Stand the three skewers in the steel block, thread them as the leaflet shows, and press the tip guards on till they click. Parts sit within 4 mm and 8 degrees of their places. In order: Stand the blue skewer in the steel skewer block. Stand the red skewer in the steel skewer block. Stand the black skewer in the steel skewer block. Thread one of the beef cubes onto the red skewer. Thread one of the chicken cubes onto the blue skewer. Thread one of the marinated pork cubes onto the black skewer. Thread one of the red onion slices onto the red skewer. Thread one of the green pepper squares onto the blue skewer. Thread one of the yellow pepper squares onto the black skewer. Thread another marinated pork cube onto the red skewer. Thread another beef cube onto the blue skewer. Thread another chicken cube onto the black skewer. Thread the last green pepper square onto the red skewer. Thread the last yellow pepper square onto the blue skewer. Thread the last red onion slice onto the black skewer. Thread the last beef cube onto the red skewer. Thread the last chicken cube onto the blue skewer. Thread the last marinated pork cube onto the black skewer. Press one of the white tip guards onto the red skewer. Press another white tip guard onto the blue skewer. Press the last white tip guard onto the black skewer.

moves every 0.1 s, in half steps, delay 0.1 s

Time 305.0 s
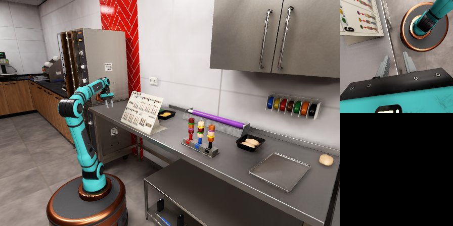C518 R363621660522595478429500429036

B494529500
B495525501
B496520501
B497516500
B497512499
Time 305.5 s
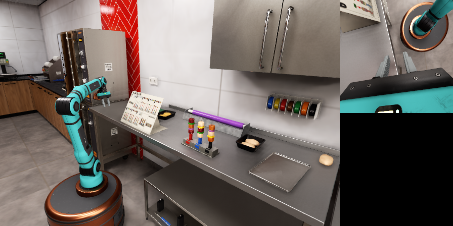C518 R354621670522595478429500429036

B498509500
hold
hold
hold
hold
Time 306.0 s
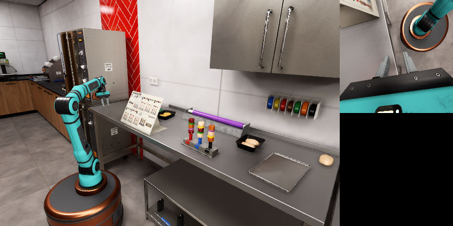C518 R352621672522595478429500429036

hold
R511500506
R525502517
R556508536
R584514558
R615518577
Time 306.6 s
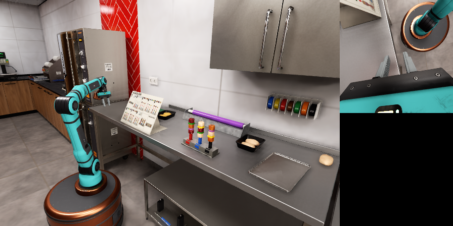C518 R356622674522595478429500429036

R637522591
R651524599
R657526601
R659524602
R660524603
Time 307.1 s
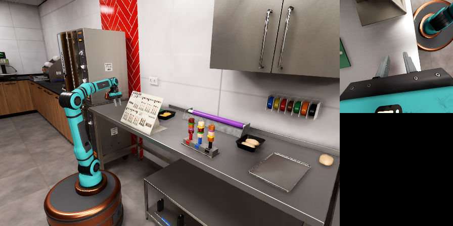C518 R381626692521595478429499430036

R660524603
R660526603
R661526602
R657526598
R641528589500500497500
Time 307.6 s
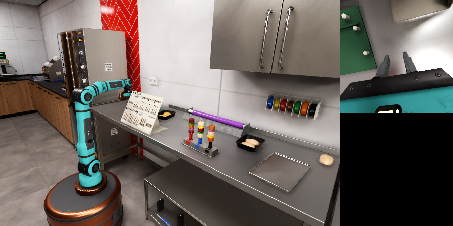C518 R411631711521595478429500430036

R617532575
R581536552
R550536530501500498500
R523528513
hold
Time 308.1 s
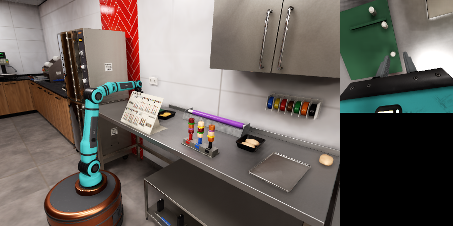C518 R430638723521595478429500430036

hold
hold
hold
hold
R504514498
R508530499
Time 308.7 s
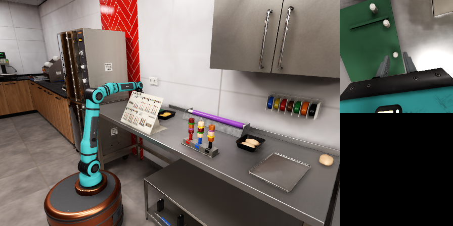C518 R430640724522595478429500430036

R508544499
R507546498
R502534497
hold
hold
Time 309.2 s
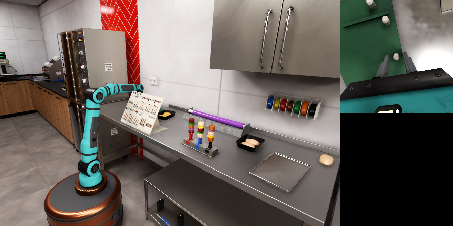C518 R431647724522595478429500430036

hold
hold
R500498497500500500464
hold
hold
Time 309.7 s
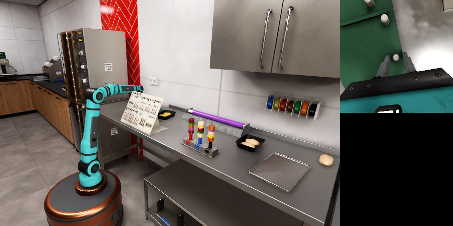C518 R431648724522595478429500430015

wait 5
R500496497
hold
hold
R500482497
R502464494
R507428485
R515398471
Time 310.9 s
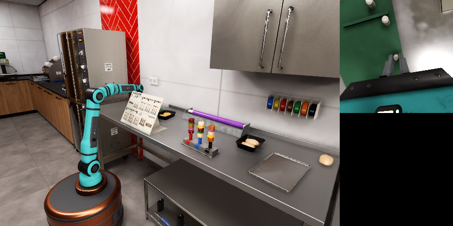C518 R432645724522595478429500430015

R531376443
R548366418
R563368392
R571374375
R575380366
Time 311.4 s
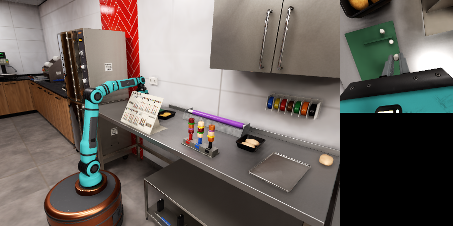C518 R440621709521595479429500430015

R578384363
R580386360
R580390360
R583396357
R584402352
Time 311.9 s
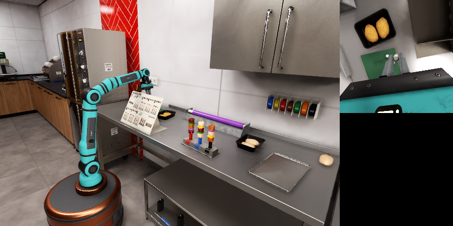C518 R455600684521595479429500430015

R583410347
R584418342
R585428341
R586438336
R587448335
